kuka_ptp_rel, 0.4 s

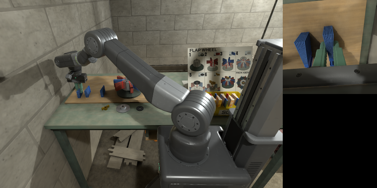R joints 32 72 33 2 72 -123, 662 -441 47, 7 0 -100, 100 1 7, 12. Torso joints 466. Base. Camera 214 399 558, 4 -84 -54, -100 -3 -3

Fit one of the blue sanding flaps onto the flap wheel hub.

PTP_REL {A1 0.06, A2 -0.77, A3 -0.34, A4 -0.01, A5 1.10, A6 -0.01}
GRIP(0.3)
